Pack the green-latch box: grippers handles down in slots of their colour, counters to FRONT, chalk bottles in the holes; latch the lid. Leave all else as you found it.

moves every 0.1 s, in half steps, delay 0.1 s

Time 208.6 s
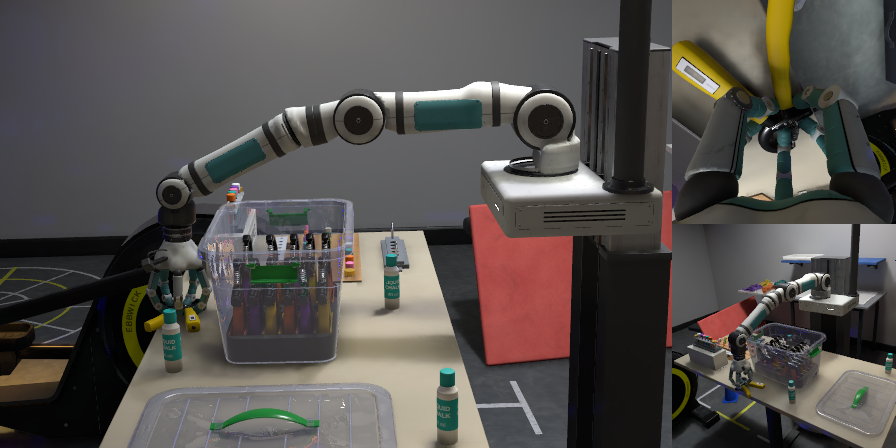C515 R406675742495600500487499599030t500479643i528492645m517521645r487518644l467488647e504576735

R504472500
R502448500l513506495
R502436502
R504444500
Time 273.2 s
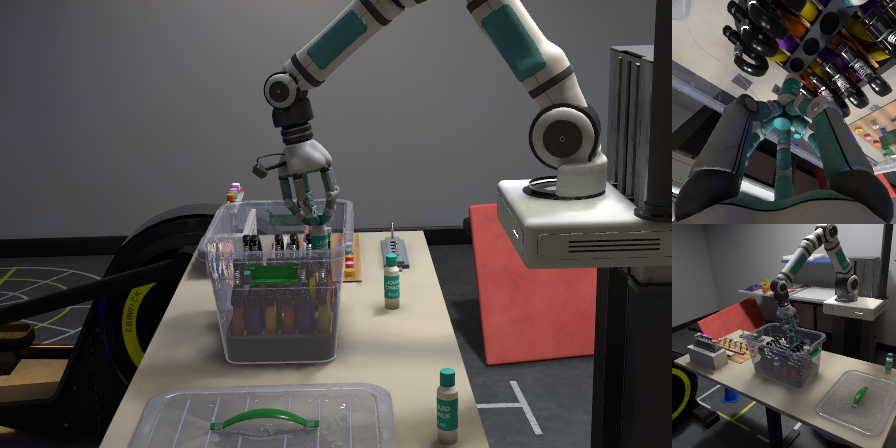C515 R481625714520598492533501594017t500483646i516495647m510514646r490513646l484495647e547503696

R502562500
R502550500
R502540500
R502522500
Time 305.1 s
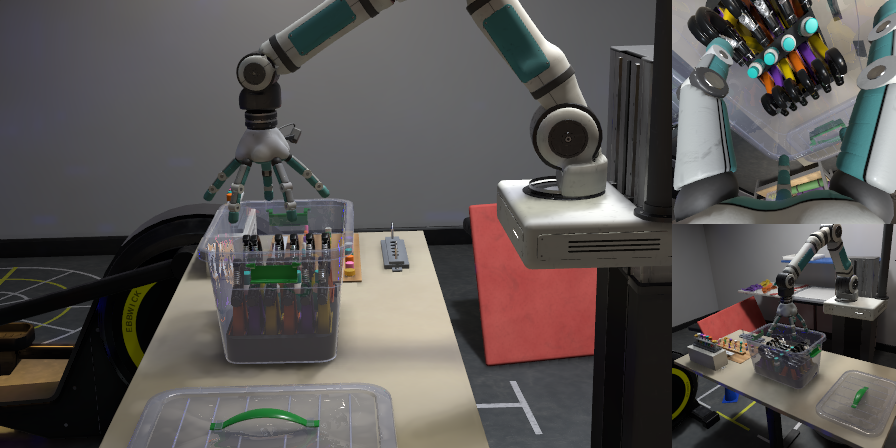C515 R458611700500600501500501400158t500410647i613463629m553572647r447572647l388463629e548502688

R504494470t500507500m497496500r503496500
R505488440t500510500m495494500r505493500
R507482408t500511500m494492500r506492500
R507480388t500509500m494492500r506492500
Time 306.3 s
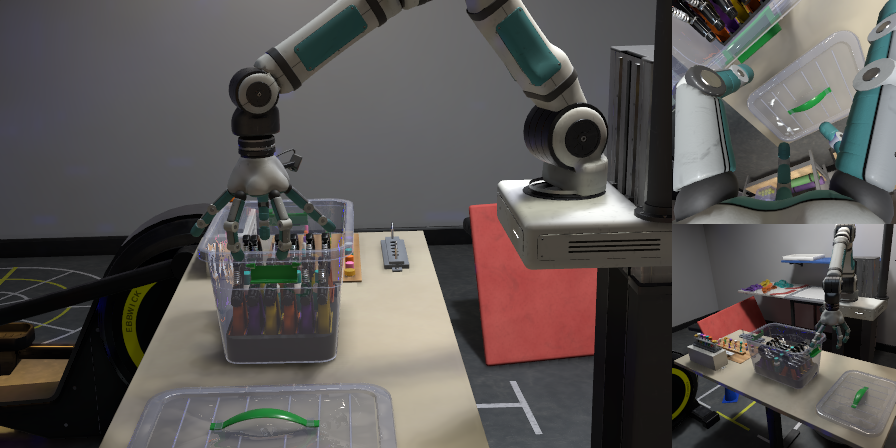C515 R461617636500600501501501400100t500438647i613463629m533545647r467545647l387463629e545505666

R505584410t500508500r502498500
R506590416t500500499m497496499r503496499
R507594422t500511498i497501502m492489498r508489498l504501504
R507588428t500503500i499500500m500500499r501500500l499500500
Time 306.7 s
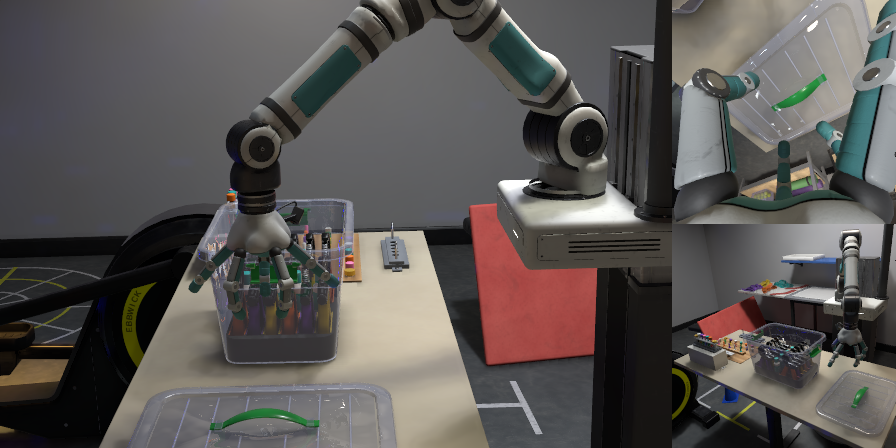C515 R462636617501600501501501400087t500445646i612464630m529540646r471540646l388463629e537515655

R503570444i501500499m502503500r498503500
R503550460r496505501l499500499
R504524480l499500499
hold
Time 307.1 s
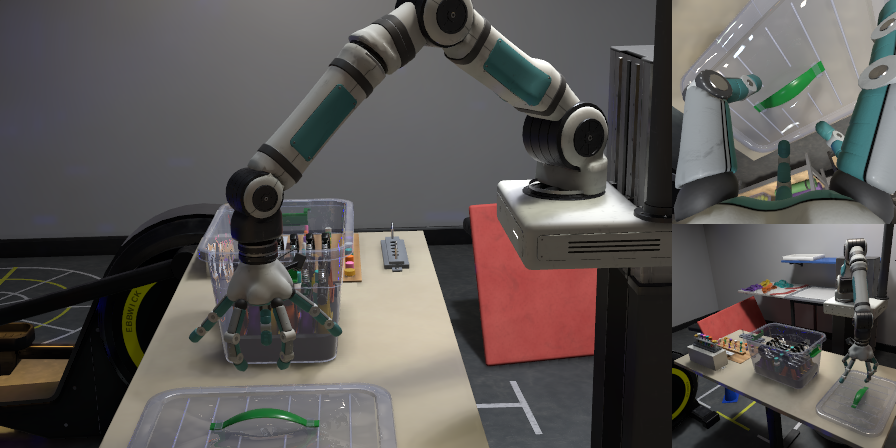C515 R462648608500600500501500400089t500447647i613464629m531543646r469542647l389464631e533523648

R502496502l498499498
hold
hold
Rl499500499
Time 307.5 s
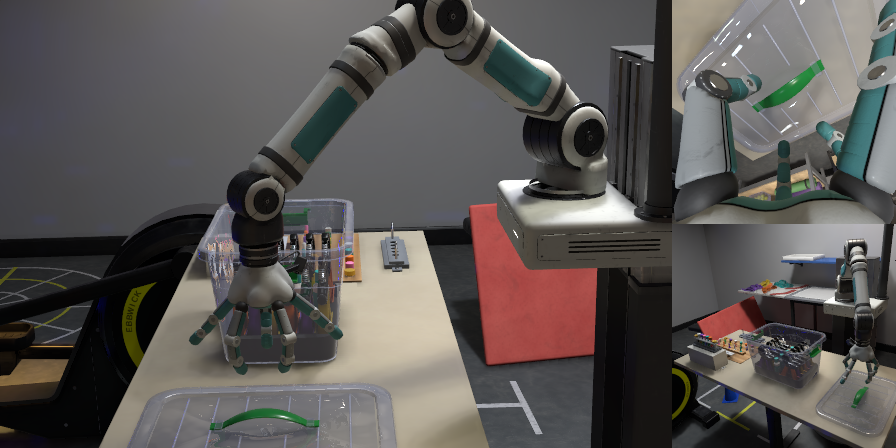C515 R462648608500600500501500400090t500447647i613464629m531543646r469543647l389464630e533523648

hold
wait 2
R500520500t500504500m498497501r502497500
R498546496500502500500t500507500m496495501r504494500
R497568494t500510500m494492500r506492500
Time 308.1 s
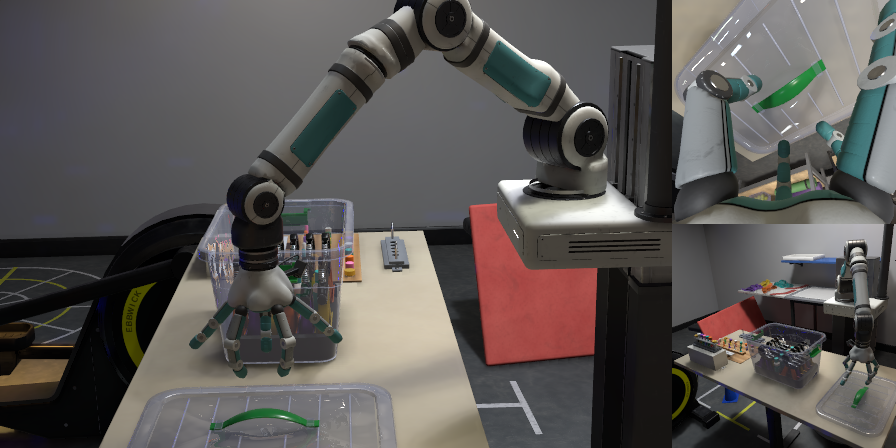C515 R462654607500600500500500400081t500452647i613464629m529540647r471539647l389464631e531526647

R497574492t500511500m493491500r507491500
R499570494t500511500m493491500r507491500
R500560498t500511500m493491500r507491500
R500546500t500506500m497495500r503495500
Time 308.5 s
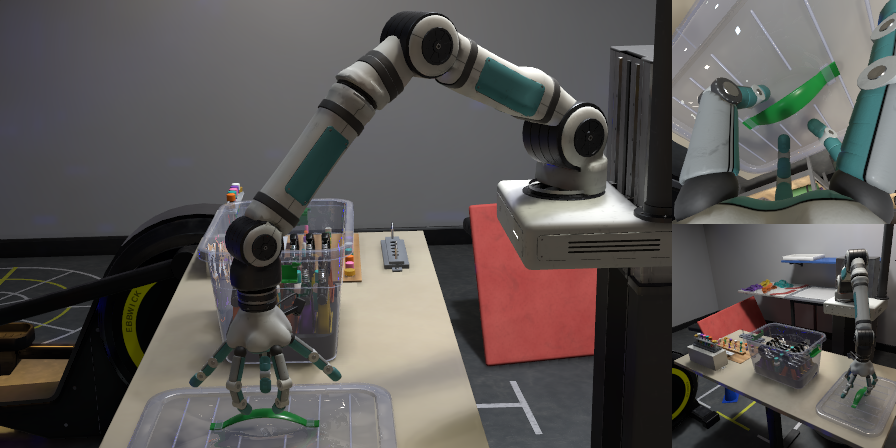C515 R461668606501600500500500400057t500464647i613464629m522530647r478530647l389464631e526536643

R502534500t500504500m497496500r503496500
R502518500t500505498i498500501m497496498r503496498l499500499
Rt500501500i499500500m499499500r501499500l498499498
Rm500499500
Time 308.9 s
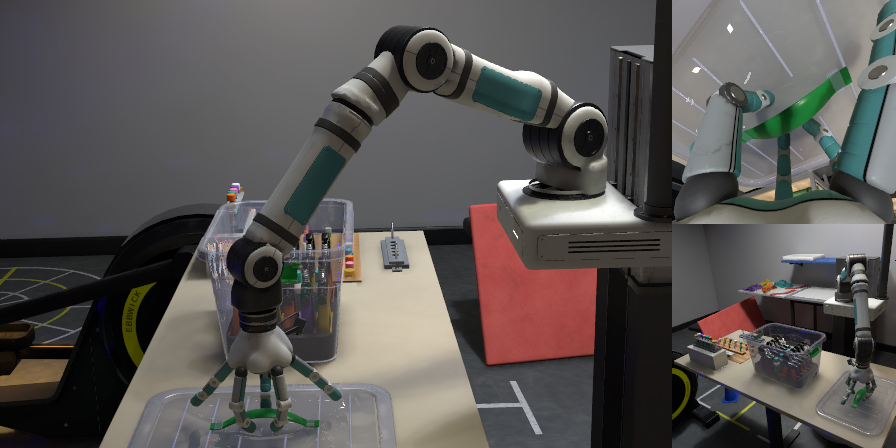C515 R461673606500600500500500400047t500469646i611464630m519526646r481526646l389464631e524539642

Ri501500499
Rt500501500m499499500r501499500
Rt500505500m497496500r503496500
hold
Rt500505500m497496500r503496500
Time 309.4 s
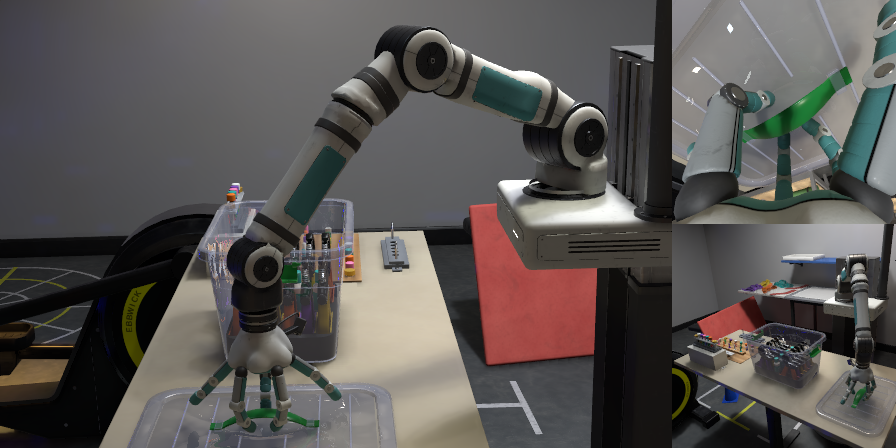C515 R461673606500600500500500400043t500471647i612464629m518524647r482524647l387463629e524539643

Rt500505500m497496500r503496500
Rt500505500m497496500r503496500
Rt500505500m497496500r503496500
Rt500505500m497496500r503495500
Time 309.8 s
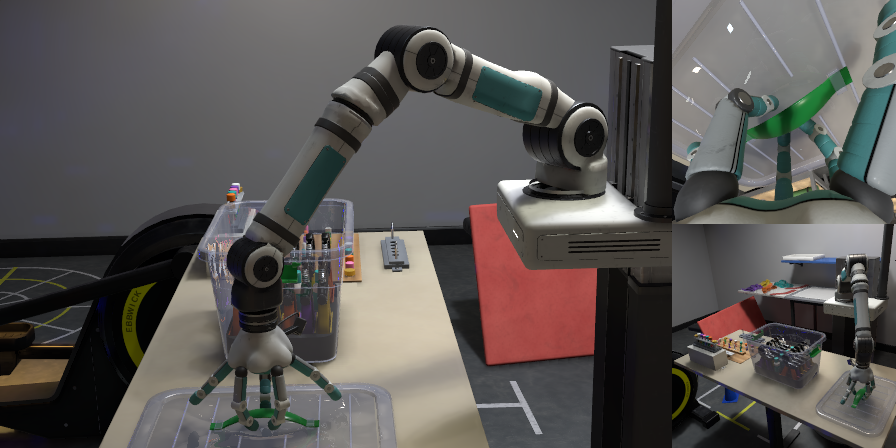C515 R461673606500600500500500400030t500478647i612464629m514519647r486519647l387463629e525539643

Rt500505500m497496500r503495500
Rt500505500m497495500r504495500
Rt500505500m497495500r504495500
Rt500504498m498497498r502497498
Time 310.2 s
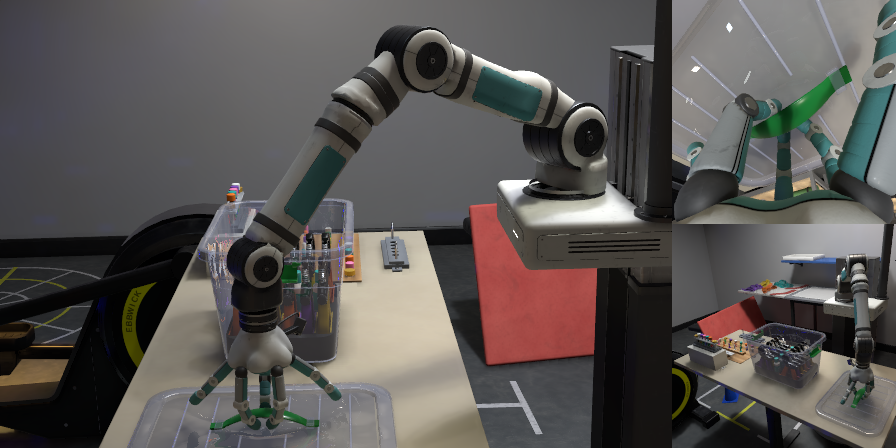C515 R461673606500600500500500400020t500483648i612464629m511515648r489515648l387463629e524539643

Rt500510494i499500502m495493495r505492494l502501502
Rt500515490i496501503m492489492r508488491l505502505
R502492502t500516490i494502505m492488492r507488492l508503507
R502470502t500512493i494502505m495491495l508502506
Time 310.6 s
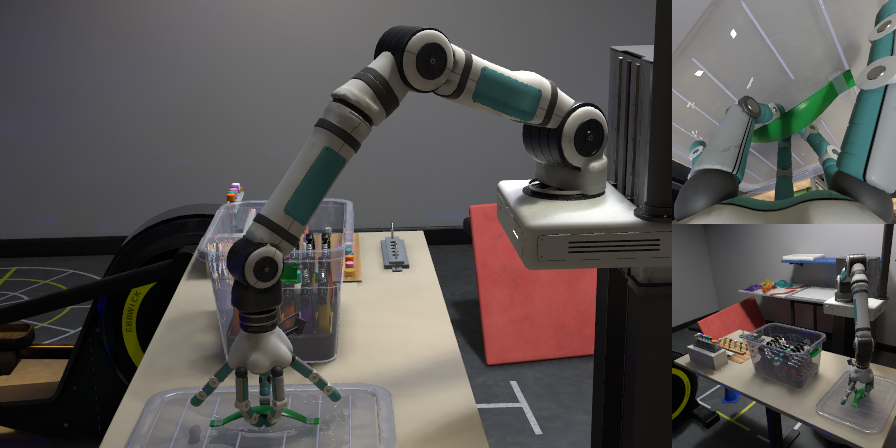C515 R461673606500600500500500400004t500492642i609465632m506509643r494509643l392465633e525539643

R502444502t500506497i494502505m495494496r505494496l506502505
R502420502i494502505r506495496l506502505
R502402502i494502504m494496496r507495496l506502504
R502386502t500504498i494502504l504501503
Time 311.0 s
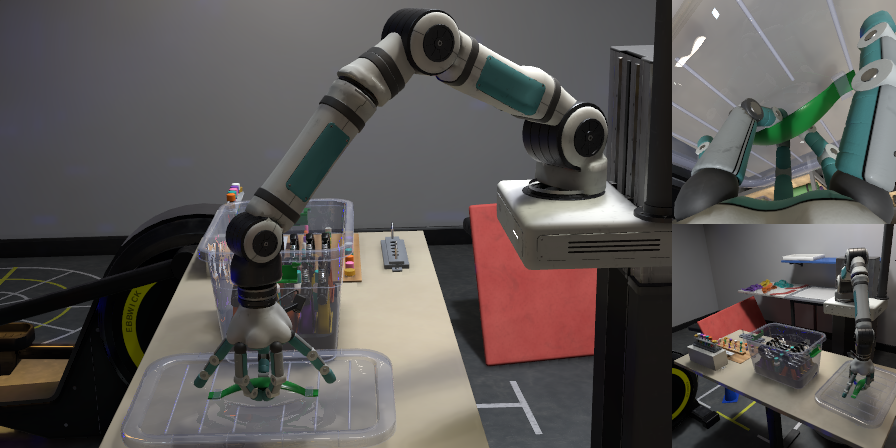C515 R461658606500600500500500400000t500494641i603467637m506507642r494507642l399467639e529529645

R502378502i494502504l503501502
R502374502500502500500i493502504m493495496r507495496l503501502
R502374504i493502504l501501501
R503376512500506498500i493502504r508495495l502501501
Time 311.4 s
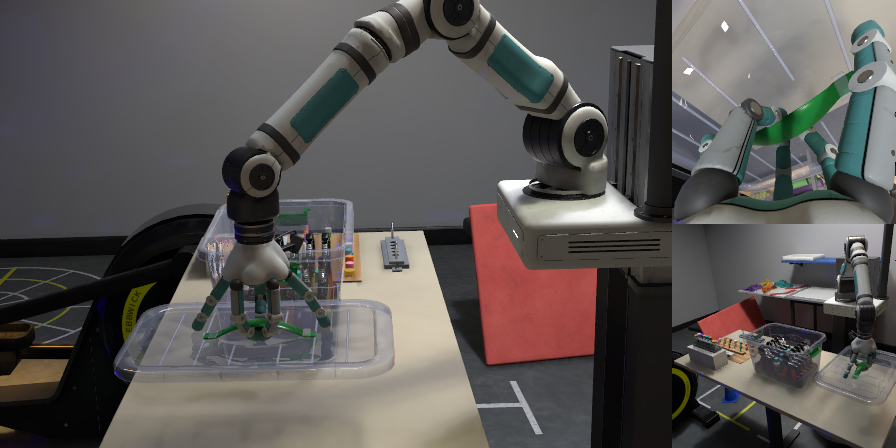C515 R461628606500600500499500400000t500493642i596469641m506507642r494506643l400468640e538517650

R503378527500510498500i494502503l501500501
R504388551500520500500t500505498i494502503m492495495r509495495
R505404575500530500500l502500501
R504428597500540500500l501500501
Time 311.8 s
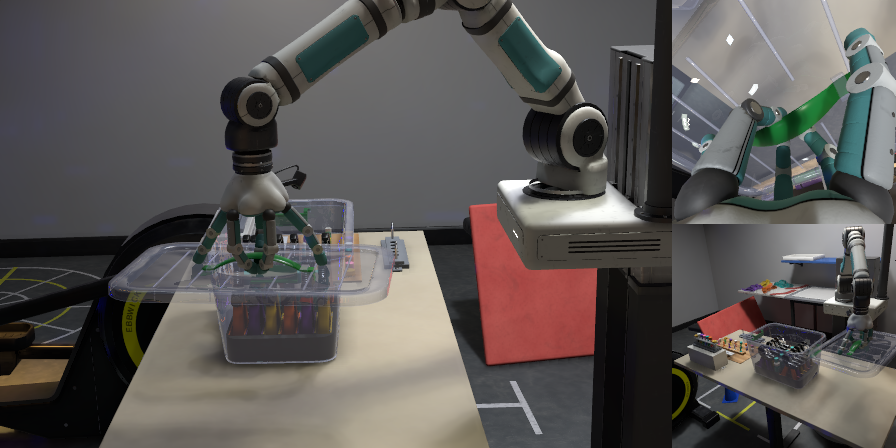C515 R462607618500600500481500402000t500492643i592470643m506507642r494506643l401468640e546507659

R505452613500546500500t500506497i496501502m491495495r510495494
R508474622500550498500i497501502l502500501
R507488624500552498500m491495494l501500500
R507496624500552500500l501500500
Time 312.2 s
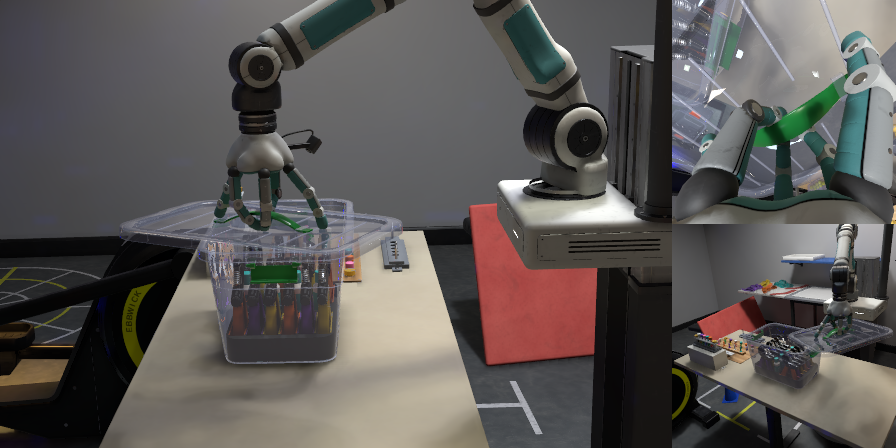C515 R462602644500600499447499416000t500492643i591471644m506506643r494506643l401468640e552500670

R507498626502552500500m490494494l503501502
R507502626502552500500m490495494r511494493l506502503
R507504626500552500500
R507506624500552500500l504501502
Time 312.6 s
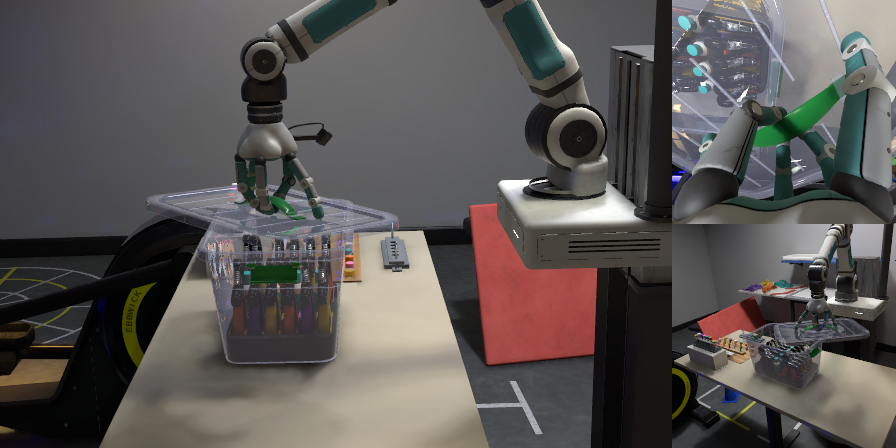C515 R463603667500600499421499438000t500492644i591471644m506506643r495506643l404469642e555498678

R507510624502552498500t500506497l505501503
R507516624502550498500l506502503
R506518622500550500500m489494493r512494493l505501502
R506520620500550500500
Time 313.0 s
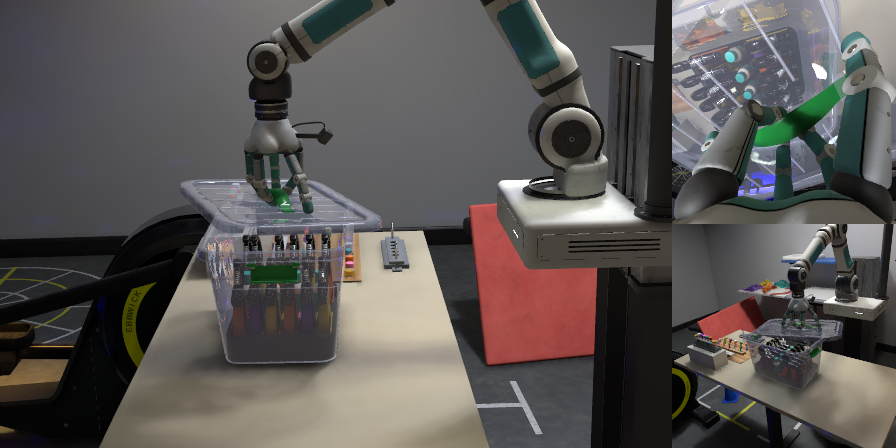C515 R464607696500600498403500477000t500492644i591471644m506506643r495506643l408470644e555498686

R507520612502546500500r512494492l503501501
R505518589502536500500
R505514561502526500500t500506497m488494493
R504506531500514500500
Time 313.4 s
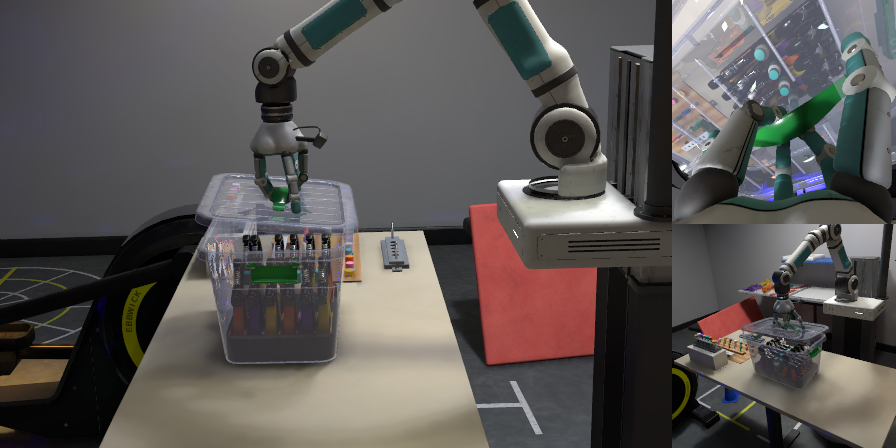C515 R464611713500600499400500500000t500492644i591471644m506506643r495505642l409470644e552500692

R503500510r513494492
R502496500502500500500m488494492
hold
hold
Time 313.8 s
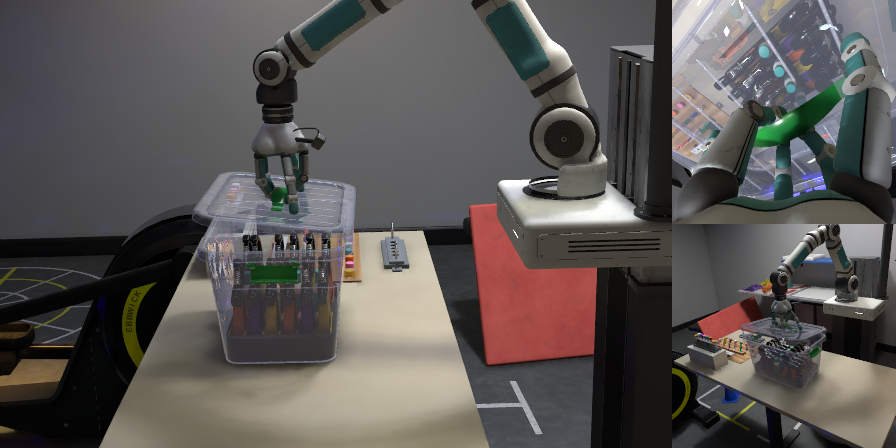C515 R465611714500600499400500502000t500492644i591471645m506506643r495505643l409471644e552500693

Rm487494492r513493491
hold
R502498500r514493491
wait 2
R500508500498500496500
R500518500499500490500
R498522500500498486500m486494491
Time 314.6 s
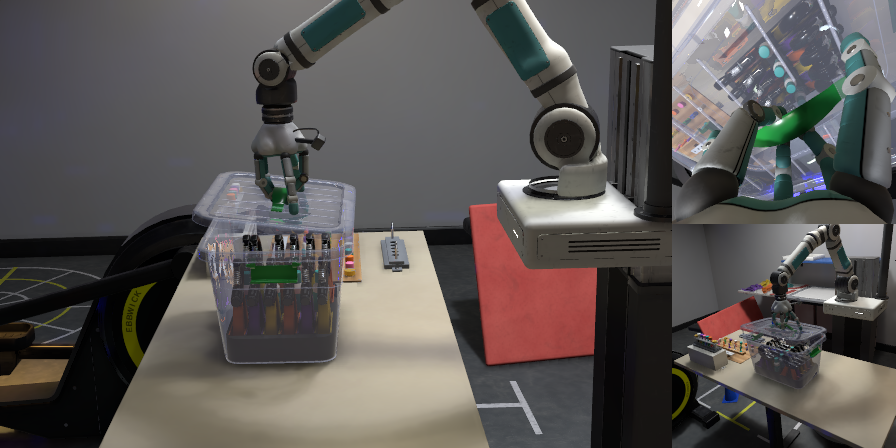C515 R464613714504600499400504502000t500492645i591471645m506506643r495505643l409471644e549502693

R498522500499498488500
R500522500499498490500
R502522502499500492500
R500518502r515493490
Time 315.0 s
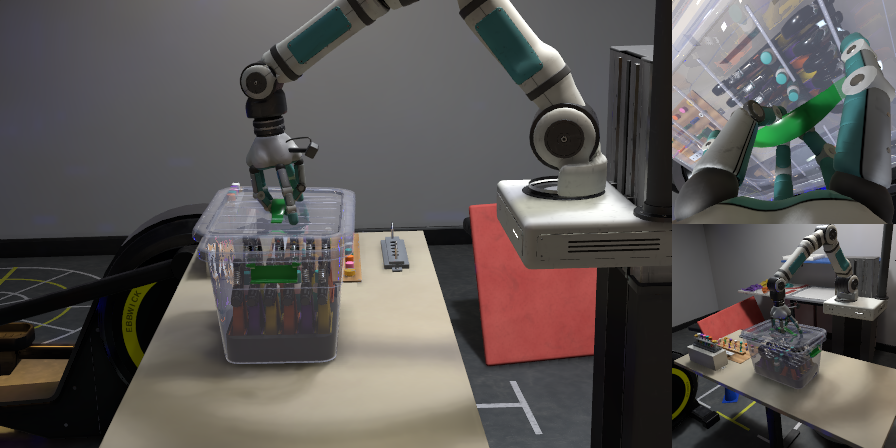C515 R464618713512599499401512501000t500492644i590471645m505506643r495505643l409471644e543506694

R502516500500500500500
R502516500
R502516500
R502508500
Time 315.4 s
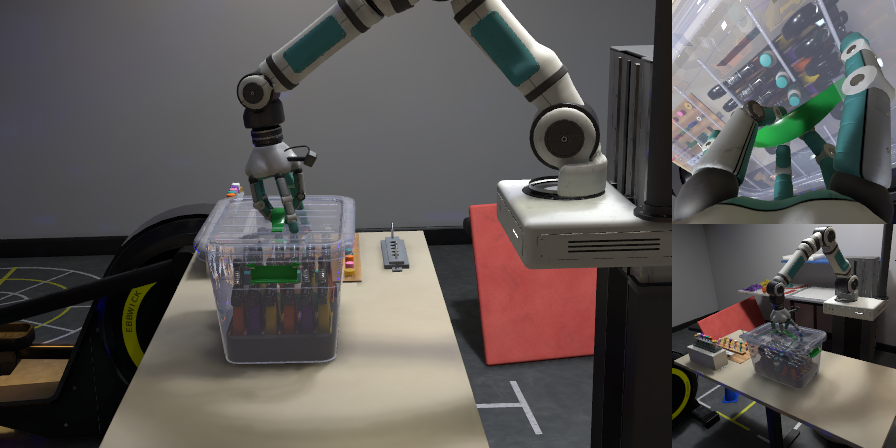C515 R464622714513599499401513501000t500492644i590471645m506506643r495505643l409471644e541507695

hold
hold
R502498500500500502500t500503499i499500500m493496496r507496496l501500501
R502496500499500506500t500499500i499500500m500499500r500499500l499500500
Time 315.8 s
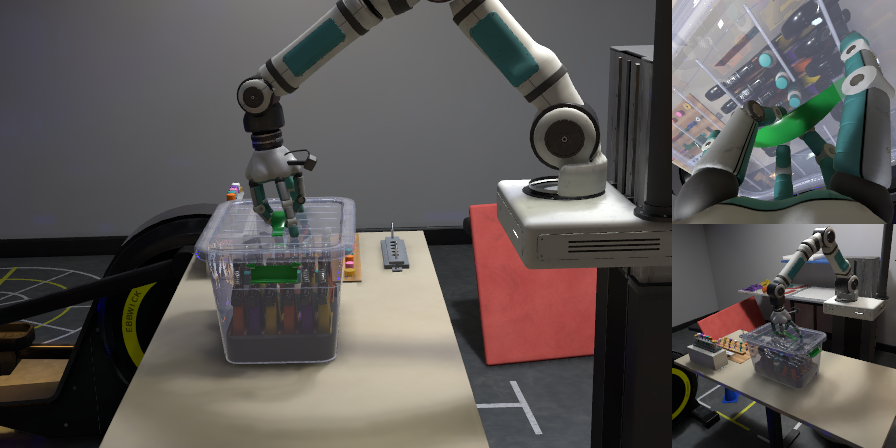C515 R464623714512599499401512501000t500492645i590471645m506506643r495505643l409470644e541507695

R502492500499500506500i500501500m500501500r500501500l500501500
R502492502499500506500i500501500r500501499l500501500
R500492502499500506500t500500499m500501499
R500492500501500506500t500499499r500501499
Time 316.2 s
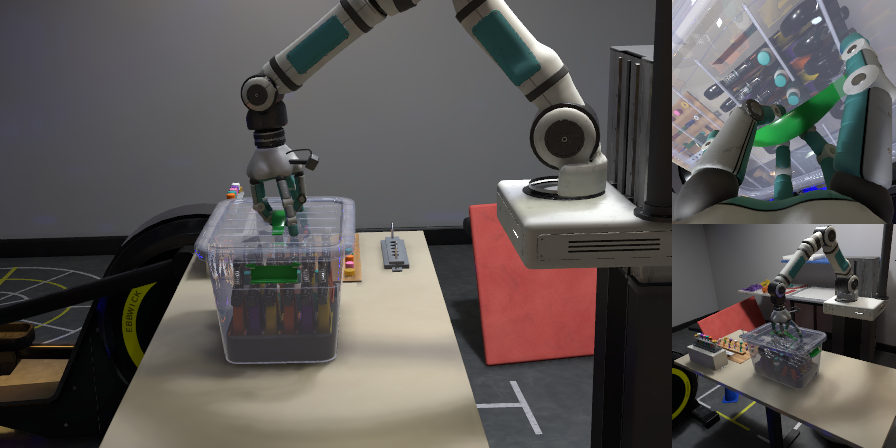C515 R464622714508600499400508501004t500490645i590471644m507507643r493507643l409470644e543506694

R502492500501500506500t500495500i502499500m502504500r498504500l499500499
R502490500499500506500t500488501i510496494m507511502r494511502l489496494
R502490502499502506500t500482501i513495492m509515503r490515503l484495490
R502492500499502506500t500480500i513496492m512518502r487519502
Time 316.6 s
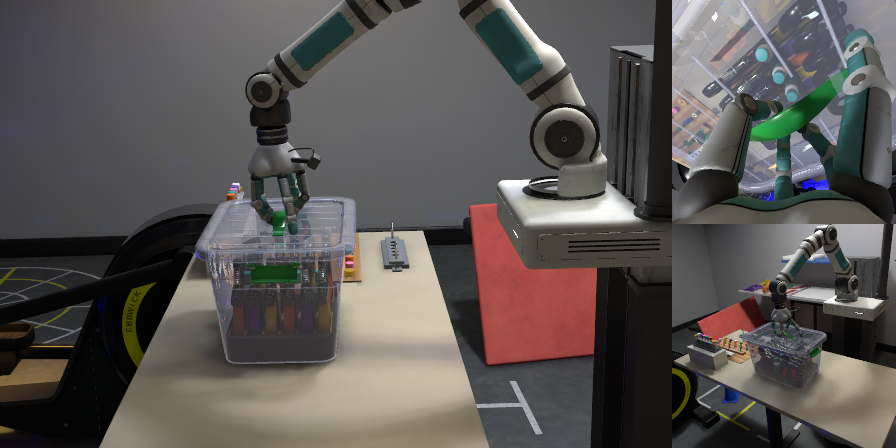C515 R463621714504600500400504501026t500478646i598468640m513517645r488516645l400467639e545504694

R502494500501500506500t500486501i511496492r491513502l489497492
R500494500501500506500t500491501i509497492m507510501r493509501l492497494
R502494500t500493501i504498496m506508501r495507501
R502492500500500502500t500492500m506508500r494508500l498499498
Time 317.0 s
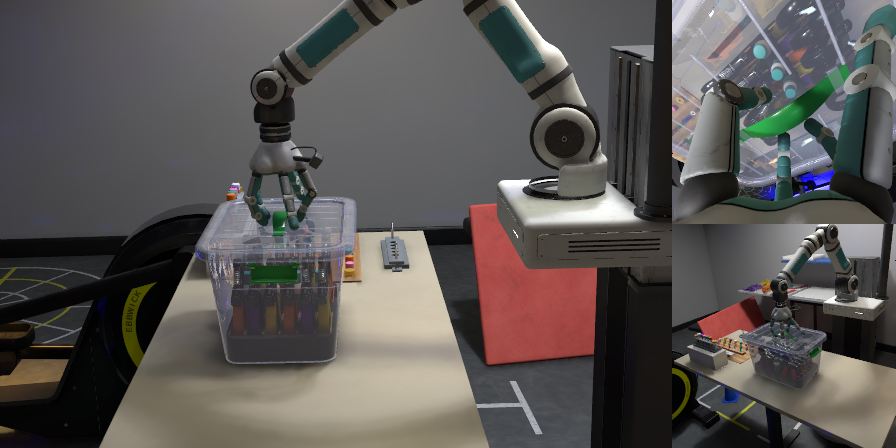C515 R463620713500600500400500502060t500462647i607465634m522531646r478530646l389464631e547503694

R502470502t500492500m506507500r495507500
R502448502m503504500
R502440500i504499497
R502446500
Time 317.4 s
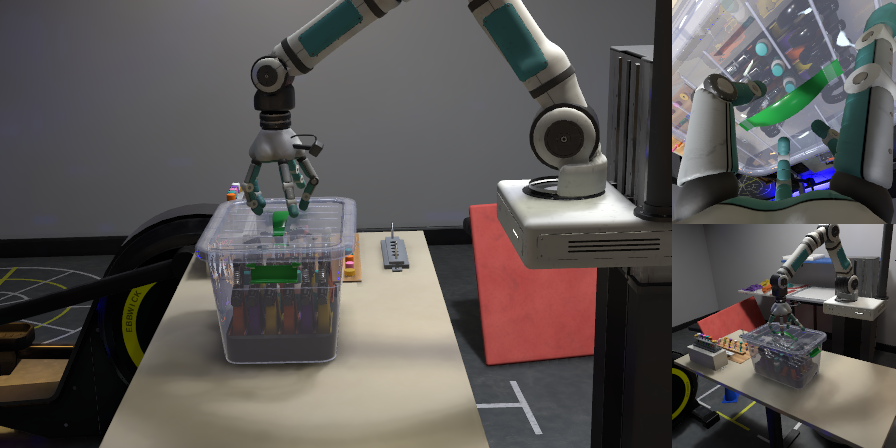C515 R463611714500600500400500502075t500454647i608464633m527537646r473537646l388463630e551501693

R502466500i504499496
Ri503499497
hold
hold
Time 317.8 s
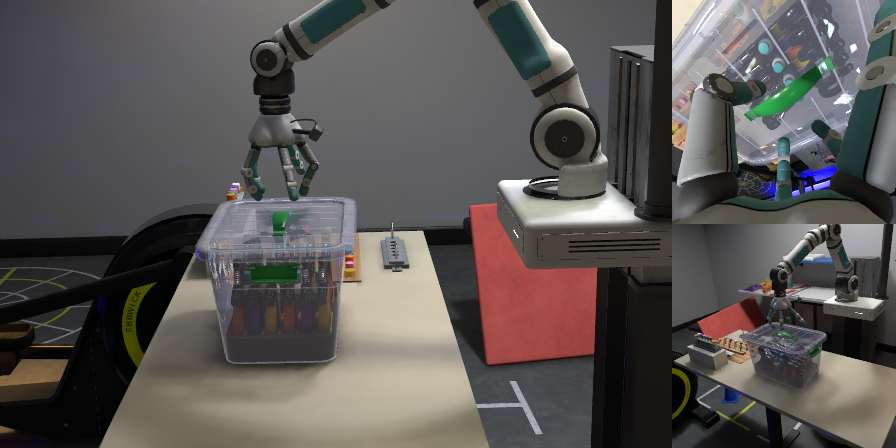C515 R463607714500600500400500502076t500454647i612463629m527537646r473537646l388463630e553500692

hold
Rt500510502i489504509m498497502r503497502l510504509
Rt500532502i462515524m495494507r506494506l534514522
Rt500551495i435525527m491489508r510490508l561526526
Rt500557483i428527517m488484505r513486505l568528517
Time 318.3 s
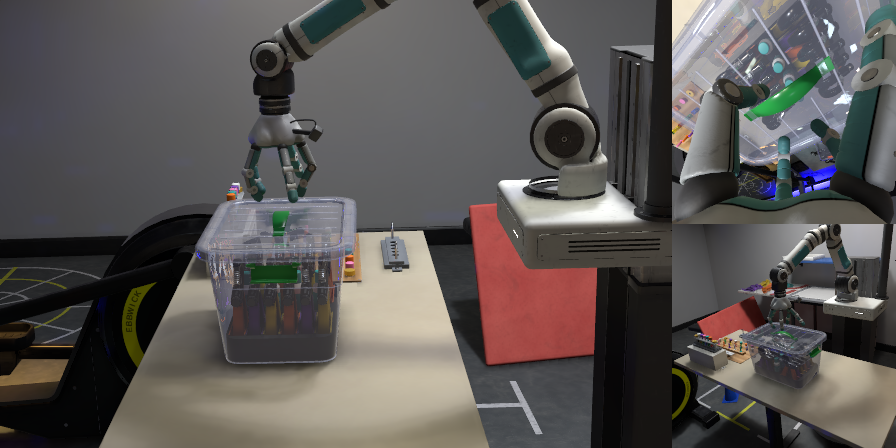C515 R463607714500600500400500502049t500484649i582475650m524533653r477533653l419476651e553500692

Ri450519506m492489502r509490503l548520506
Ri474510499r505494501l520508500
Ri488505498m497496500r503496500l508503499
Rt500499500i489503496m497496497r503495497l514503495
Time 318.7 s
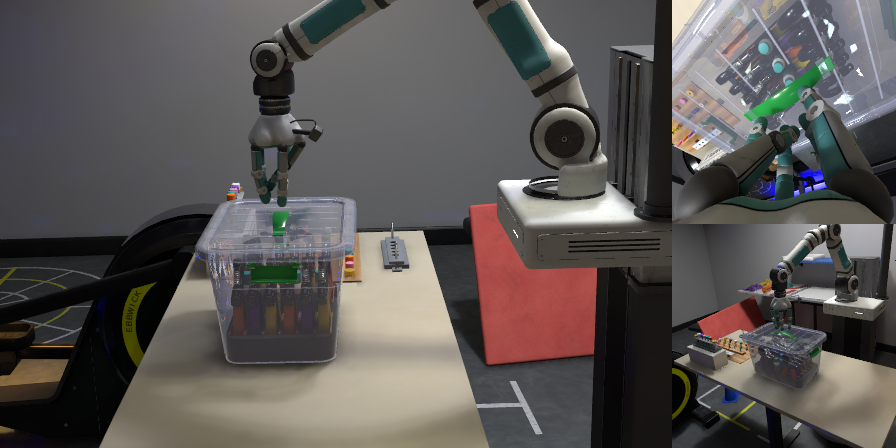C515 R463607714500600500400500502036t500522633i533494657m516523655r485524656l468496657e553500692

Rt500491507i489501485m496494485r503494485l510500485
Rt500487509i494498467m499498467r500497467l507497467
Rt500485509i500496459m502502460r497501459l494493459
Rt500485509i508495471m503506471r497506470l490493469
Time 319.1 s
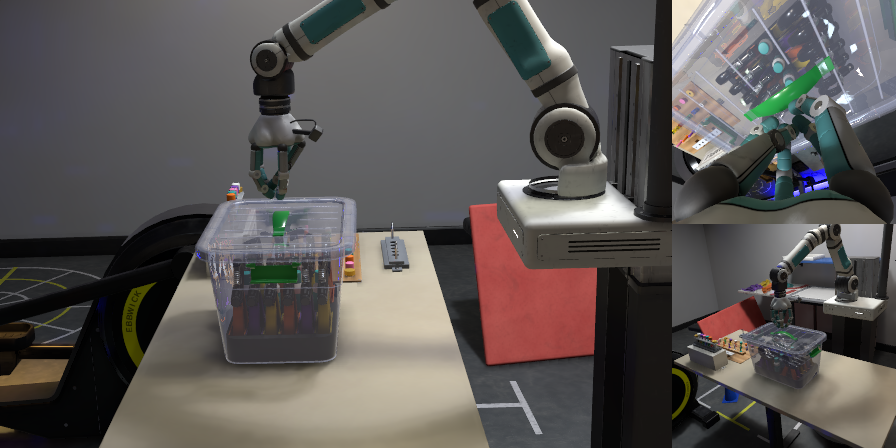C515 R463607714500600500400500502022t500515637i517495625m514515626r486515627l483496625e553500692

Rt500489507
Rt500492504m502504497r497504497l496498495
Ri503499497m502503497r498502497l498499498
R502498496m501502497r499501497
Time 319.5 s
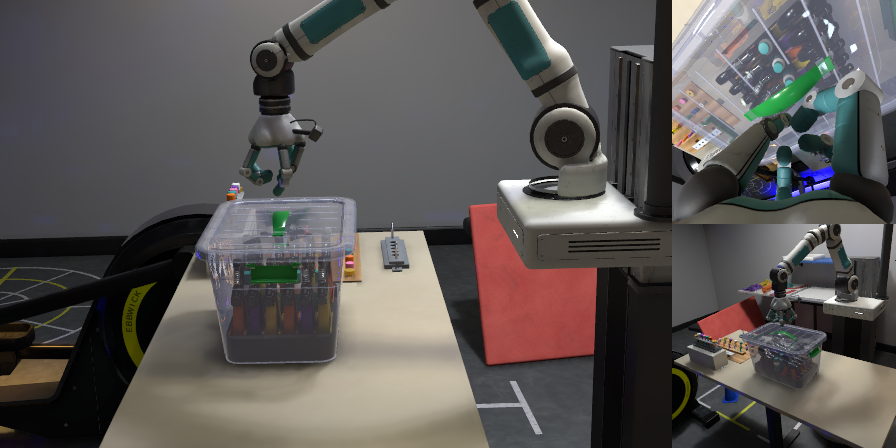C515 R463607714500600500400500502019t500502645i525492611m515520612r485521611l475492609e553500692

R505496474510494503500t500499501l499500499
R508496447519486506500
R512494419529478508500i500500499
R516494399537474507500
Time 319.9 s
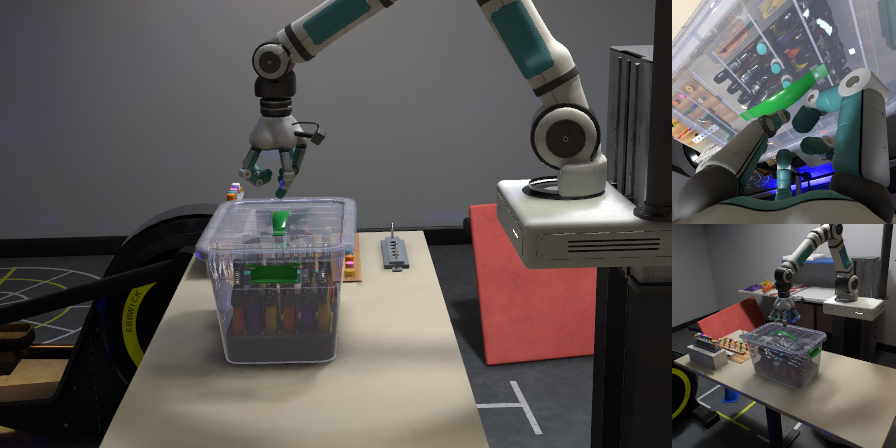C515 R464607704496599512400497492020t500500647i526491609m516522609r484522609l474492608e557497686

R515494389542472505500
R515494389542472503500
R515494391542472501500
R517496391544474499500
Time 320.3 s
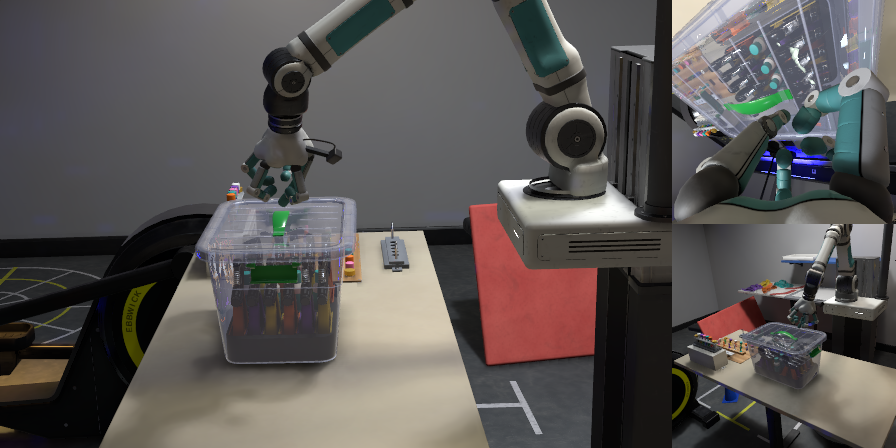C515 R467605680488590541404500471020t500500647i526492608m516522609r484522609l474492608e560496675

R517510391545476495500
R515528393543476495500
R513560405539480495500
R512588421533484494500
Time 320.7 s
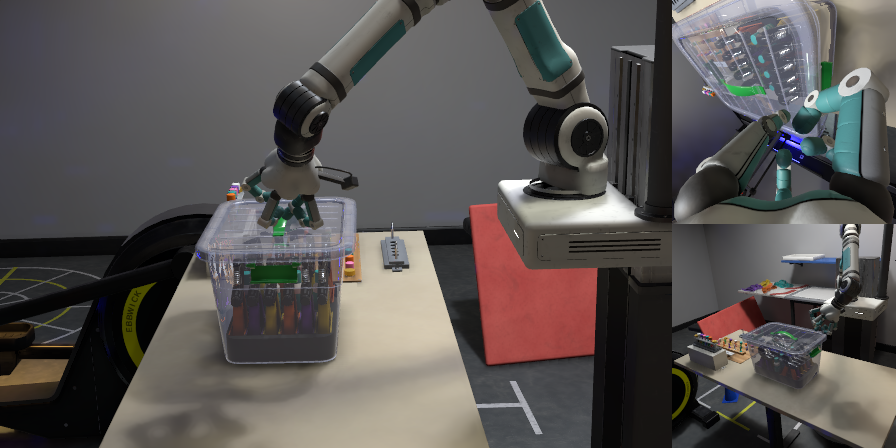C515 R470611658481574565411515457020t500500647i526492608m516522609r484522609l474492608e552503659

R509608443525488495500
R507618463517492496500
R506624485508496499500
R504624498
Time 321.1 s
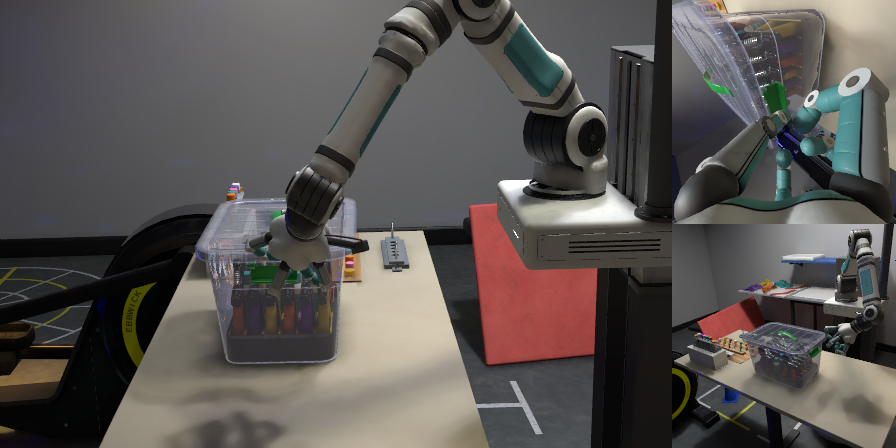C515 R471633649479564574414523455020t500500647i526492608m516522609r484522609l474492608e540519643

R503620508
R500612514
R501586524
R502554531
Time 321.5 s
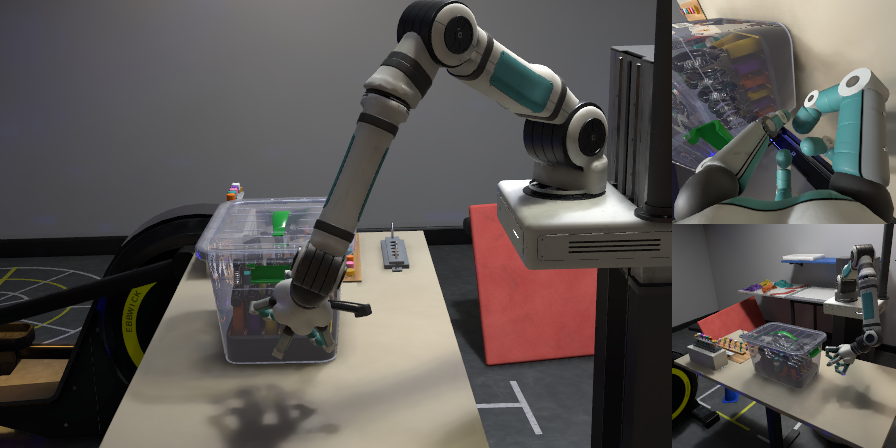C515 R471658651479564574414524455020t500500647i526492608m516522609r484522609l474492608e530534638

R503524523
hold
hold
hold
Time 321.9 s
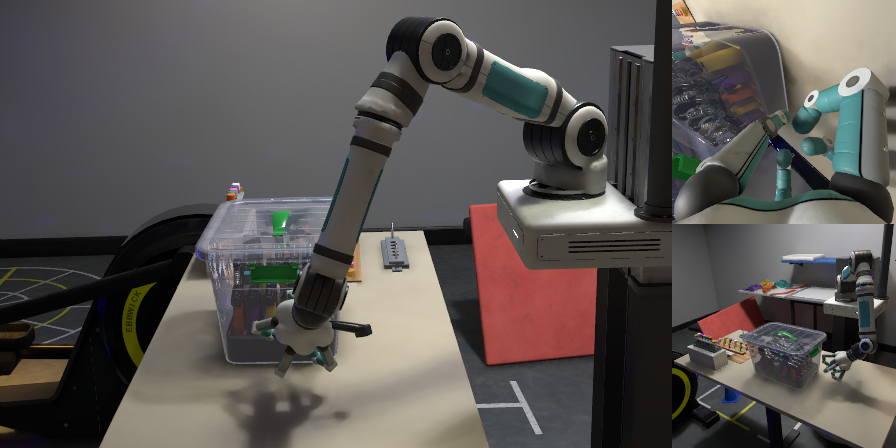C515 R471663654478564573414523454020t500500647i526492608m516522609r484522609l474492608e529535639

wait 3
R502498504
hold
R502498502
hold
R502498502
R503498512500500498500
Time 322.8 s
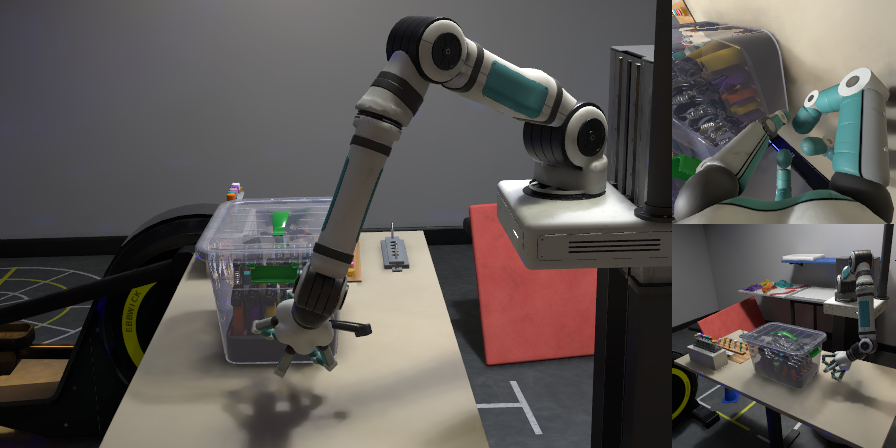C515 R471663655478564573414523454020t500500647i526492608m516522609r484522609l474492608e529535639

R503498523
R505498527
R503496525
R502492518
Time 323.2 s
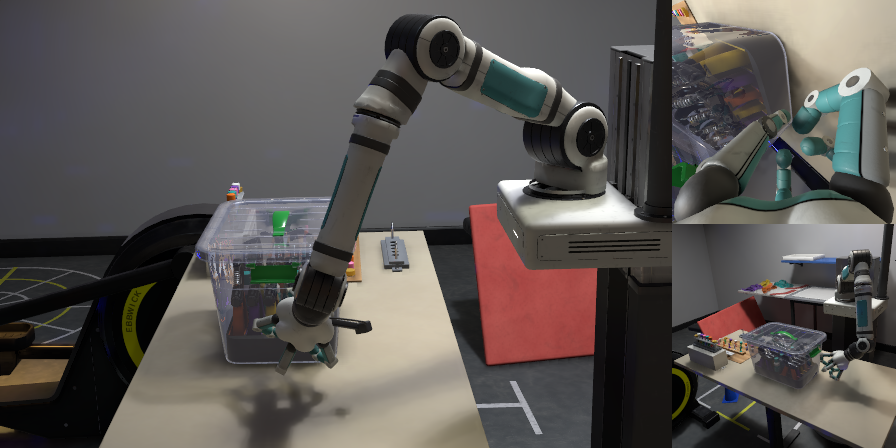C515 R472663659479565573414524454020t500500647i526492608m516522609r484522609l474492608e528534641

R501490510
R502490504
R502492500
R501492492
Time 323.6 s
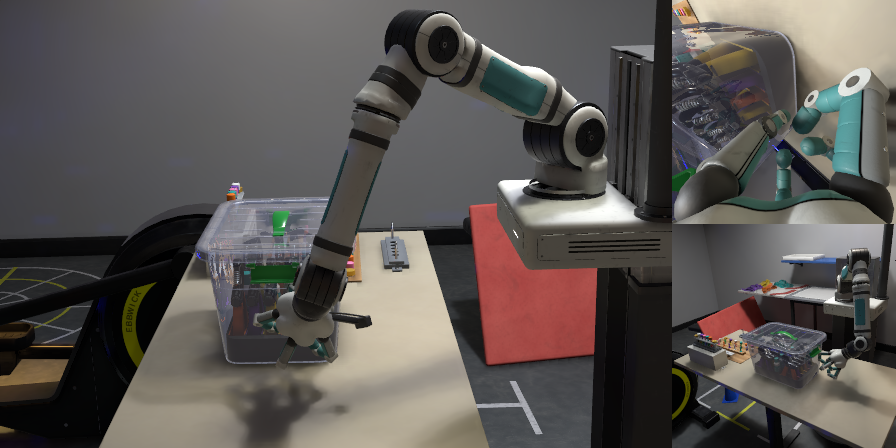C515 R472662661479565573414524454020t500500647i526492608m516522609r484522609l475492608e529533642

R502490484
R502488480
R502486480l498499501
R502482482
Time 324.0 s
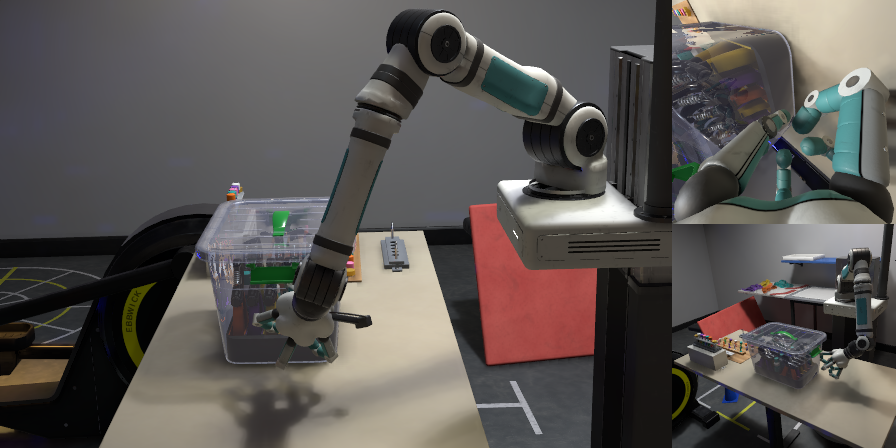C515 R472660656479565573414524454020t500500647i526492608m516522609r484522609l476492607e530533640

R502480484l497498501
R501480488
R501482492l496498501
R500488498
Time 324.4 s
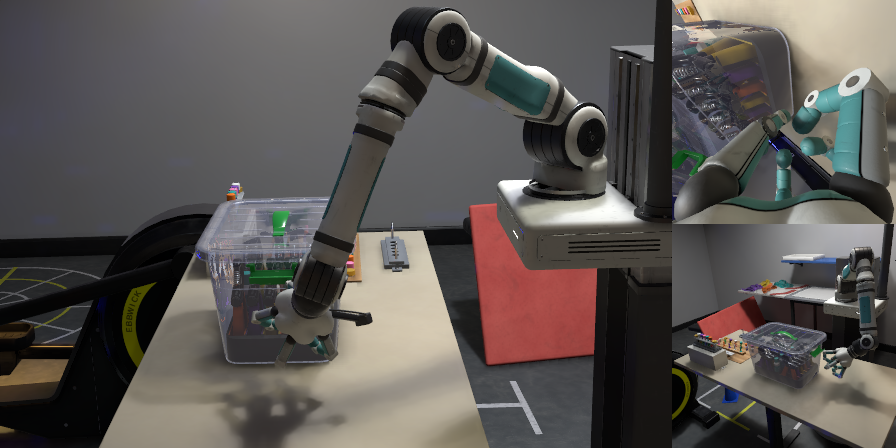C515 R472657653479564574414524454020t500500647i526492608m516522609r484522609l475492608e531531639

hold
R502496504l497498501
hold
Rl498499501
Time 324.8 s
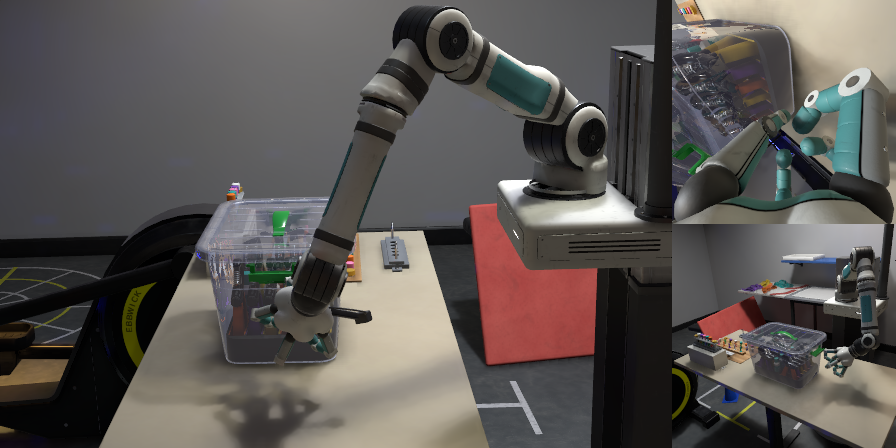C515 R471656652479564574414524454020t500500647i526492608m516522609r484522609l474491608e532531639

hold
R502500504
R502504498
R501512492
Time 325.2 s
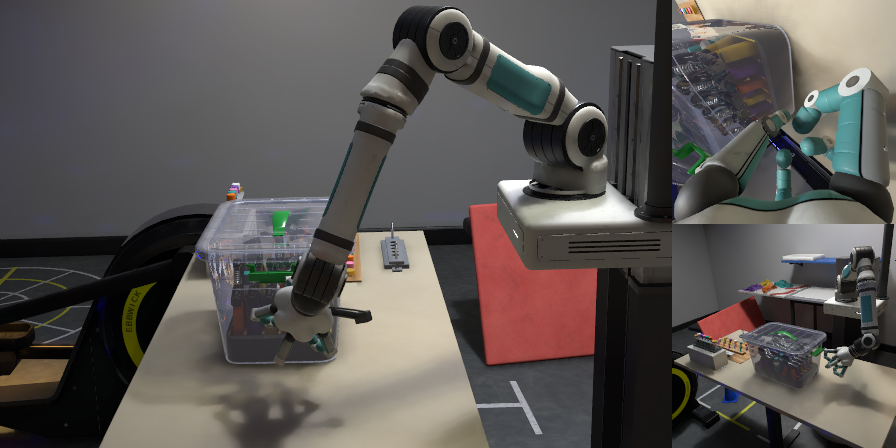C515 R471656652479564574414524455020t500500647i526492608m516522609r484522609l473491609e532532639

R503520494l500500501
R502522502l502501500
R502516514l502501499
R503508525
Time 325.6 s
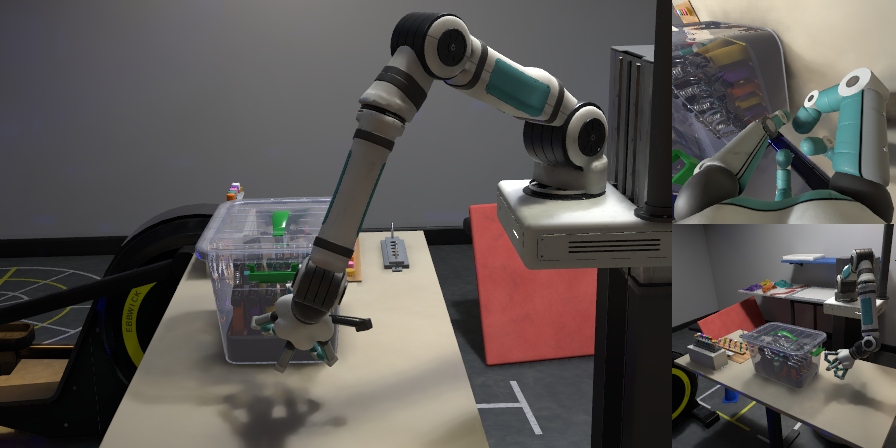C515 R471660652479564574414524454020t500500647i526492608m516522609r484522609l473491609e530535638

R503498527
R502490520
R503484512
R502482504
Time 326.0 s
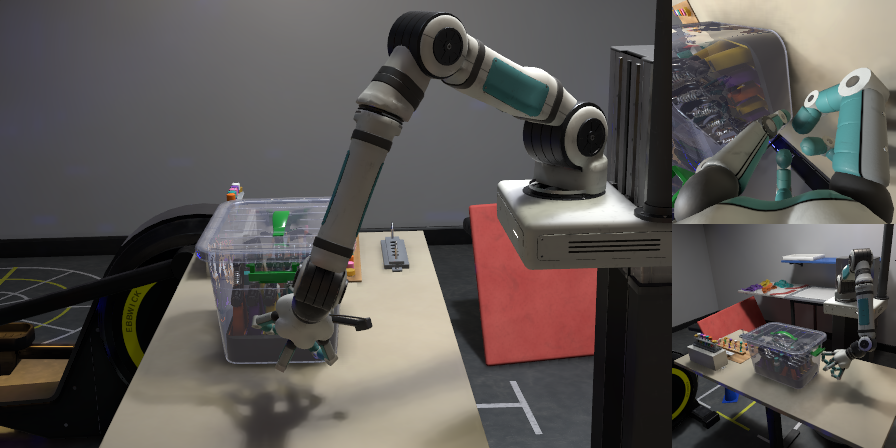C515 R472660656479565573414524454020t500500647i526492608m516522609r484522609l474492608e530533640

R500478498
R501474494
R501470490
R503468490
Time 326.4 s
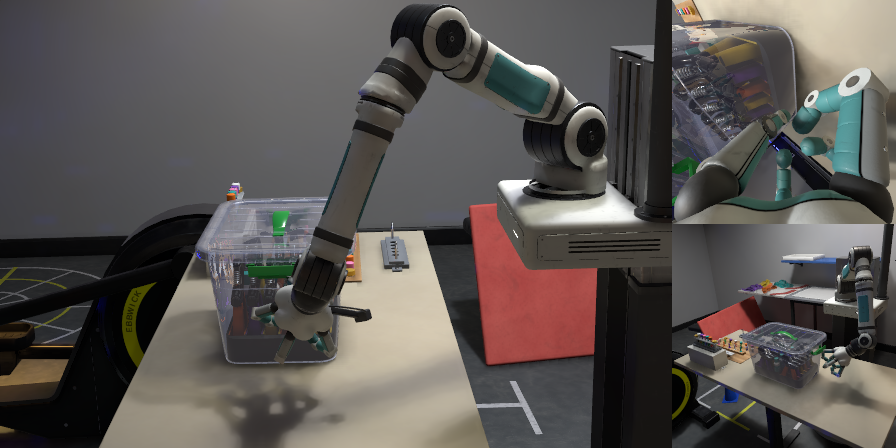C515 R471656655479565573414524454020t500500647i526492608m516522609r484522609l474492608e532530641

R503466494
R502466498
R502470504
R501474508
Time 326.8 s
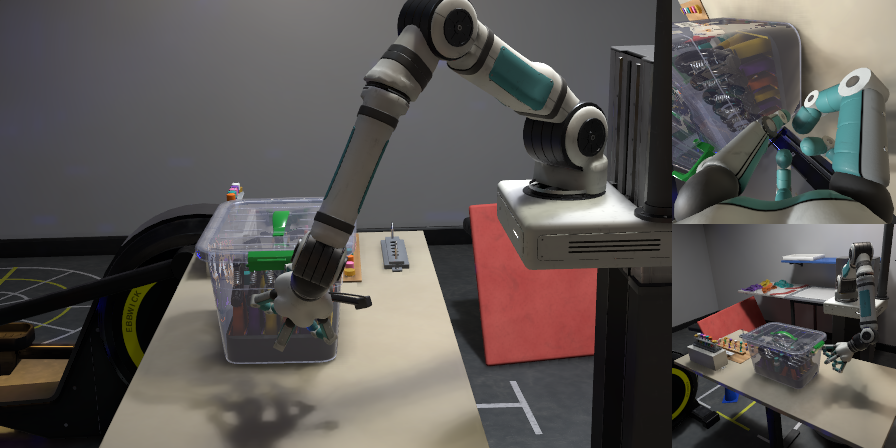C515 R472649654479565573414524454020t500500647i526492608m516522609r484522609l474492608e535525642

R501480510
R501486508
R502492504
R502494500
